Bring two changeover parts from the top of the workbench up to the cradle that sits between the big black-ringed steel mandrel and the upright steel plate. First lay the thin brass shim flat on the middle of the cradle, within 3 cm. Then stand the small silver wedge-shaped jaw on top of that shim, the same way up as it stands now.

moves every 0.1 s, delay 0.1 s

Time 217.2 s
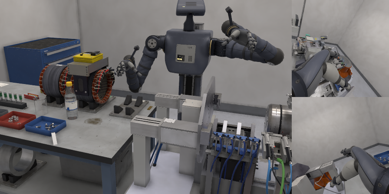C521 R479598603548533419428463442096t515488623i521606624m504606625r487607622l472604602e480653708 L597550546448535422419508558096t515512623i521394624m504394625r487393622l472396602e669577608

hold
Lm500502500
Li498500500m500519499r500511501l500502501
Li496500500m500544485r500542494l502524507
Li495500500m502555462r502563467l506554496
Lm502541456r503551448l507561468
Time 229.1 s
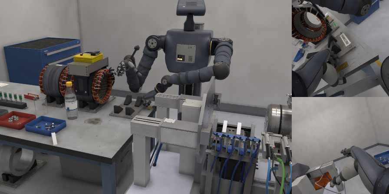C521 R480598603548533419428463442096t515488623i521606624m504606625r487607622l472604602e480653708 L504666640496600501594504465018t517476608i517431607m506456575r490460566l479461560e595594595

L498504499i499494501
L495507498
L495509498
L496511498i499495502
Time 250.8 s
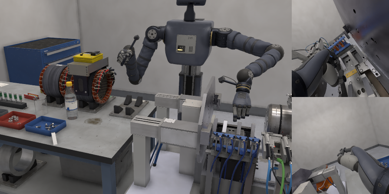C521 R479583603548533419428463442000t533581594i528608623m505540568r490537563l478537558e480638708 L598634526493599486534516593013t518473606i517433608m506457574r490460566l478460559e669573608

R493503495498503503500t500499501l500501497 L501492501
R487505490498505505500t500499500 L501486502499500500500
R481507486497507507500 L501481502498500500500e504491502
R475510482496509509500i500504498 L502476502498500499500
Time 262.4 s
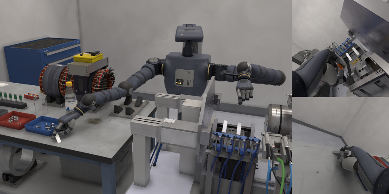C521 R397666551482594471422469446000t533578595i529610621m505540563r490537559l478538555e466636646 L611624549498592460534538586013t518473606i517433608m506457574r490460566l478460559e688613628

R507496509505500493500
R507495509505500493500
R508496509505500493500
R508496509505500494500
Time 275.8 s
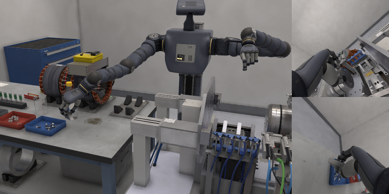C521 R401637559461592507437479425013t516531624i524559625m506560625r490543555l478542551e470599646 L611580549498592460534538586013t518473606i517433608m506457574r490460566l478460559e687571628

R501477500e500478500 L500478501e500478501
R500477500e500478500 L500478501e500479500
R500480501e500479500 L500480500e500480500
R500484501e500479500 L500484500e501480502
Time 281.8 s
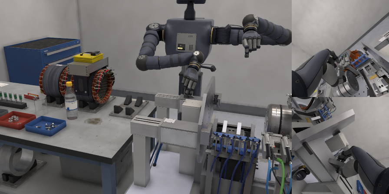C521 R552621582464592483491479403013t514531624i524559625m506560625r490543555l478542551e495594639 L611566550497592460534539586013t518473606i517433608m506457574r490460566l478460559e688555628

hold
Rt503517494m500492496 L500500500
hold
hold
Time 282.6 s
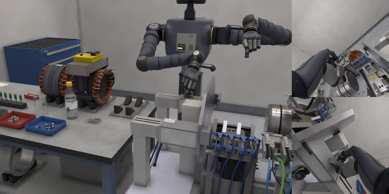C521 R552621582464592484491479403015t515530625i525560626m507561626r490543555l478542551e495595639 L611566549498592460534538586013t518473606i517433608m506457574r490460566l478460559e688555628

Rt500497500i500503500m500503500
Rt500495500i500507500m500506500r500499501l500500501
Rt500493500i500509500m500508500r500498504l500499503
Rt500495500i499507500l501497504
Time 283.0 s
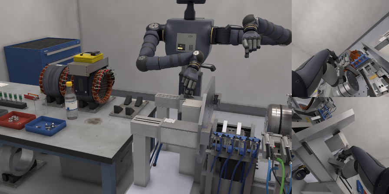C521 R552621582464592484491479403024t515526624i525565625m507566626r490543556l478542551e495595639 L611566549498592460534538586013t518473606i517433608m506457574r490460566l478460559e688555628

Rt500498500r500498506l500499504
Rr500500504l500499502
R500498500r500500503l500500502
R500493500r500500502e498493497
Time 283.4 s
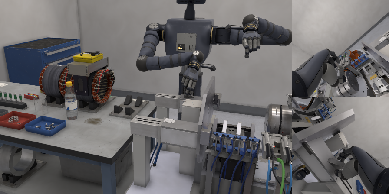C521 R552621582464592484491479403033t515523624i524570626m506571626r490541562l478540555e495595639 L611566549498592460534538586013t518473606i517433608m506457574r490460566l478460559e688555628

R499486500r500500502l501500502e496485494
R498478500r500500502e493474491
R495470498499500499500r500500502l500500502e490468491
R487463495498499498500l500500502e485471495
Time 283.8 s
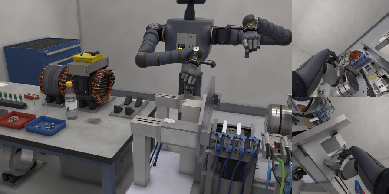C521 R551613582464592483492479403033t515523624i524570626m506571626r490541565l479539557e494588637 L611566549498592460534538586013t518473606i517433608m506457574r490460566l478460559e688555628

R478461491497499497500e479478500
R468466486496499496500
R460473481495499494500
R456479479494499494500
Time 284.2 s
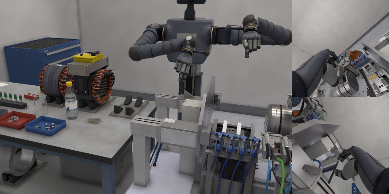C521 R541598577469593478492474404033t515523624i524570626m506571626r490541566l479539559e485578637 L611566549497592460534538586013t518473606i517433608m506457574r490460566l478460559e688555628

R455482479494499494500
R455483480494499494500
R455483480494499494500
R455483479494498494500
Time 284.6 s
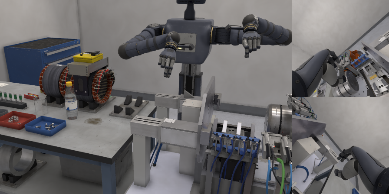C521 R522590567478593470490467406033t515523624i524570626m506571626r490541566l479539559e469577644 L611566549497592460534538586013t518473606i517433608m506457574r490460566l478460559e688555628

R454484479494498494500
R454484479493499494500
R457484480494499494500
R463486483495499495500
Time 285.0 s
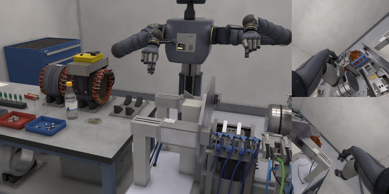C521 R502583558487591461489460409033t515523624i524570626m506571626r490541566l479539559e459577653 L611566549497592460534538586013t518473606i517433608m506457574r490460566l478460559e688555628

R470489487495499496500
R479492490496499497500
R486495494498500498500
R494497497
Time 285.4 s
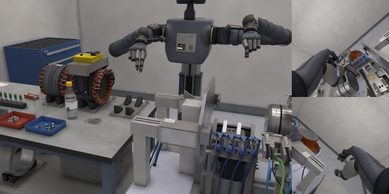C521 R491579552493589456488455411033t515523624i524570626m506571626r490541566l479539559e454577657 L611566549498592460534538586013t518473606i517433608m506457574r490460566l478460559e688555628

hold
hold
hold
hold
Lt500504506i500495507m500500507
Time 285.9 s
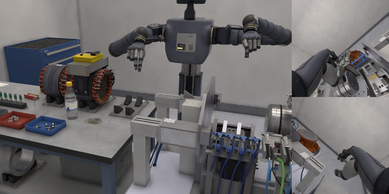C521 R490578552494589455488455412033t515523624i524570626m506571626r490541566l479539559e454577657 L611566549498592460534538586013t518473606i517433608m506457574r490460566l478460559e688555628

Lt500515515i499483515m499493527
Lt500528517i504469515m498468545
Lt498532510i504471508m500444542
Lt498523502i504484502m501450523
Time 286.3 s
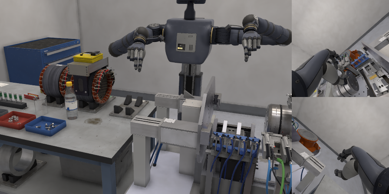C521 R490578552494589455488455412033t515523624i524570626m506571626r490541566l479539559e454577657 L611566549498592460534538586056t518494623i519407625m505440613r490460566l478460559e688555628

Lt498511499i504493499m501470504
Lt499505499i503497499m501486499
hold
hold
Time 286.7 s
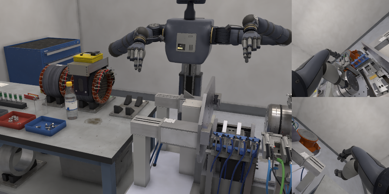C521 R490578552494589456488455412033t515523624i524570626m506571626r490541566l479539559e454577657 L611566549498592460534538586096t515511623i523398626m506396625r490460566l478460559e688555628

hold
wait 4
L498491501t500492502i501501500m500505501
L495482503t500484502i501509500m500513501
L485480508501499501500t500485501m500513500
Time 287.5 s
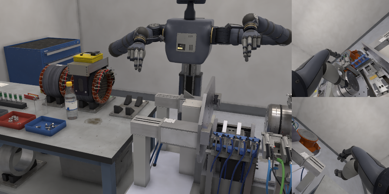C521 R490578552494589456488455412033t515523624i524570626m506571626r490541566l479539559e454577657 L610564550497592460534539586094t515508624i524401626m506397625r490460566l478460559e688555628

L475486514502499502500t500490500i500506499m500511500
L465497519502499503500t499492499i500507499m500512500
L458510523502498504500t499489500i500510500m500512500
L456519524502498504500t500488500i500510500m500512500
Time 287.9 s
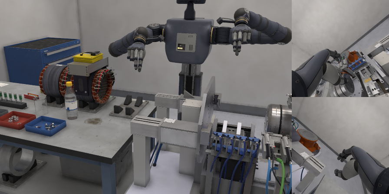C521 R490578552493589455488455412033t515523624i524570626m506571626r490541566l479539559e454577657 L598560556495592462531538587065t515493625i524412626m506414626r490460566l478460559e682552621

L457522524502498504500t500490500i500511500m500505500e478497477
L458525523502498504500t500498500i500504500m500505500e474497476
L459525523502498505500t500498500i500506500m500504500e472499476
L460527523504497507500i500502499m500502499
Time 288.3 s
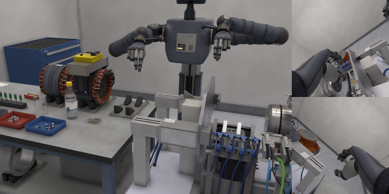C521 R490578552493589456488455412033t515523624i524570626m506571626r490541566l479539559e454577657 L580570567490593464526537589045t515483625i524422626m506423626r490460566l478460559e672551611

L462528523507496509500t501493499i499505499m500504499r500500498l501500499
L467533523510495511500t500499500i500502500m500501500r499500500l501500501
L474538522511496513500t500496499i500503500m500503500r500500499l501500500
L481540519509497513500t500502500i500499500m500499500r500500501l500500501
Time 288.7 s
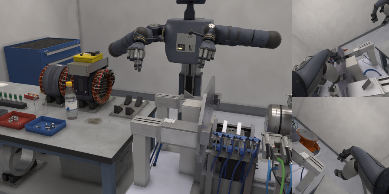C521 R490578552494589456488455412033t515523624i524570626m506571626r490541566l479539559e454577657 L564584577478594474515530594038t515479624i524427625m506426625r490460565l479461559e659555601

L487540515508498511500m500499500e497523498
L491536511506499508500e500518500
L495530506503500504500
L498522503501500502500
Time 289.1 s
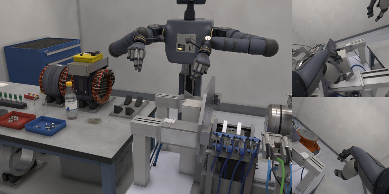C521 R490578552494589455488455412033t515523624i524570626m506571626r490541566l479539559e454577657 L558600583465592483509521597040t515480624i523426625m506426625r490460566l479461560e656564600

L499516502
L500508501
hold
hold
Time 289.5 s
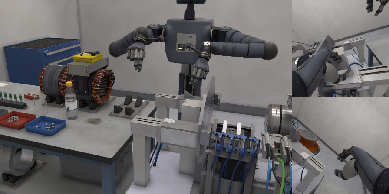C521 R490578552494589456488455412033t515523624i524570626m506571626r490541566l479539559e454577657 L557606584464592483509521597040t515480624i523426625m506426625r490460566l479461560e656569600

L497506500
L493513499501501500500
L491519499
L491523499
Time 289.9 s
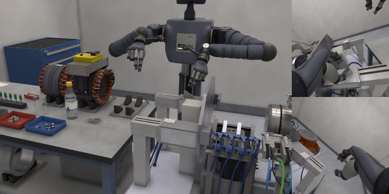C521 R490578552494589455488455412033t515523624i524570626m506571626r490541566l479539559e454577657 L555609583464592484509520597040t515480624i523426625m506426625r490460566l479461560e655570600

L493523499
L495519499
L497515499e497506500
L498511499e499503500
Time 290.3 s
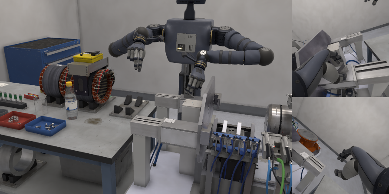C521 R490578552494589456488455412033t515523624i524570626m506571626r490541566l479539559e454577657 L553619583464592485509520598040t515480624i523426625m506426625r490460566l479461560e652576599

Le500501500
hold
hold
Lt500496500i500503500m500504500
Lt500495500i500504500
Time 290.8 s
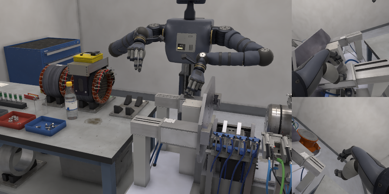C521 R490578552494589455488455412033t515523624i524570626m506571626r490541566l479539559e454577657 L552621583464592485510520597040t515480624i523426625m506426625r490460566l479461560e652576599

Li500504500m500504500
Lt500496500i500504500m500504500
Lt500497500i500504500m500504500
Lt500497500i500504500m500504500
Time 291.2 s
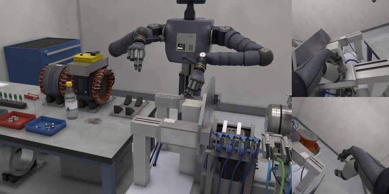C521 R490578552494589456488455412033t515523624i524570626m506571626r490541566l479539559e454577657 L552620583464592485510520597029t515475624i523431625m506431625r490460566l479461560e652576599

Lt500496500i500504500m500504500
Li500504500m500504500
Lt499496500i500504500m500504500
Lt499496500i500504500m500504500
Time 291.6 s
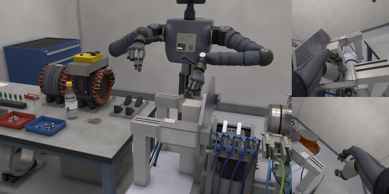C521 R490578552494589455488455412033t515523624i524570626m506571626r490541566l479539559e454577657 L552620583464592484510520597020t516471624i523436625m506436625r490460566l479461560e652576599

Lt500496500i500504500m500504500
Lt500501500i500499500m500505500
L500501501t501495498i500502499m500502499
Lt501488496i499505498m500504497r500500497l500500498
Lt501482494i499508497m500506496
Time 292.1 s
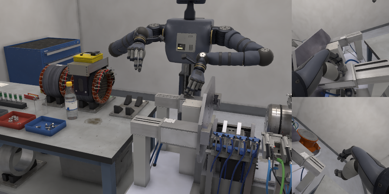C521 R490578552494589456488455412033t515523624i524570626m506571626r490541566l479539559e454577657 L552620583464592484509520597016t515470624i524437625m506440626r490460566l479461560e652576599

Lt501484495i499508498r500500497l501500497
Lm499507497r500500497
Lr500500497l501499498
Lr500500497l501500498
L500499500r500500497l500500498
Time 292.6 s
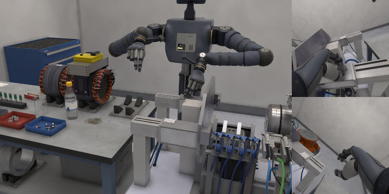C521 R490578552494589456488455412033t515523624i524570626m506571626r490541566l479539559e454577657 L552621583464592485510520597014t515467624i524438625m506439625r490460561l479460556e652577599

L500494500
L500487500499500500500r500499497l500500498
L500478500499499500500
L501470500498498499500
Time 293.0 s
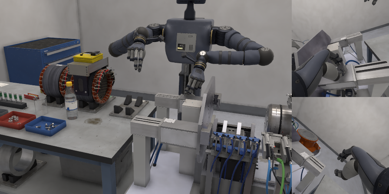C521 R490578552494589456488455412033t515523624i524570626m506571626r490541566l479539559e454577657 L552617583464592484509521597014t515467624i524439625m506439625r490459558l479460553e652576599

L502463499496494498500r499499499l500499499e489480492
L503458497494490497500
L506453493495489495500
L511450489498491495500r500499499l500499499
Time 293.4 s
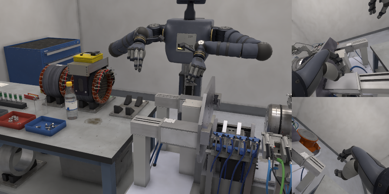C521 R490578552494589456488455412033t515523624i524570626m506571626r490541566l479539559e454577657 L554601581470592475500526596014t515467624i524439625m506439625r490459557l478459552e647568596

Re500499500 L516450483502495496500e507470502
L521452478504498497500
L525458472504502497500
L528466466504505497500
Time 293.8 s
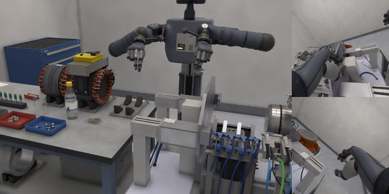C521 R490578552494589455488455412033t515523624i524570626m506571626r490541566l479539559e454577657 L561580573477594476495524597014t515467624i524439625m506439625r490458556l478458551e649557596

L531475461504506498500
L534484459503507499500
L535494458502508499500e529502518
L535502457501509499500
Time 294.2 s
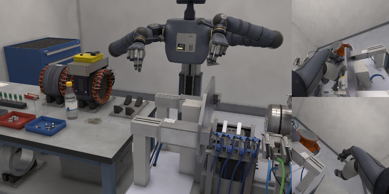C521 R490578552494589455488455412033t515523624i524570626m506571626r490541566l479539559e454577657 L575571556478596484506518598014t515467624i524439625m506439625r490458556l478458551e662554603

L533513458500509500500
L530523461500509502500
L525534466500509503500
L520542472499508503500
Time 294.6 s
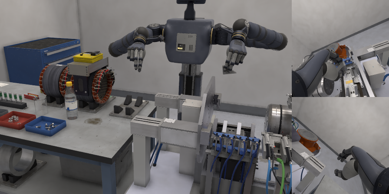C521 R490578552494589456488455412033t515523624i524570626m506571626r490541566l479539559e454577657 L589578539475596488519517597014t515467624i524439625m506439625r490458556l478458551e671558609

L515549479499507503500
L510553484500506504500e506513506
L506555489500505504500
L504555492500504504500
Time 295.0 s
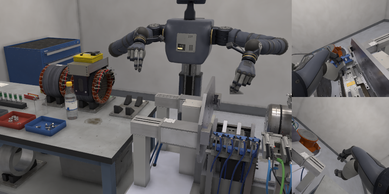C521 R490578552494589456488455412033t515523624i524570626m506571626r490541566l479539559e454577657 L595599530468594491528518594014t515467624i524439625m506439625r490458556l478458551e675565613

L502556495500503504500
L501555496500503503500
L500553498500502502500
L500548499500501502500
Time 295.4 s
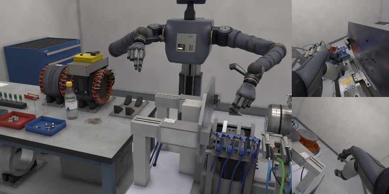C521 R490578552494589456488455412033t515523624i524570626m506571626r490541566l479539559e454577657 L596623527464593493532520593014t515467624i524439625m506439625r490458556l478458551e674572613

L499540500500501502500
L500531500
L500522500e495506498
L500515500e496503498
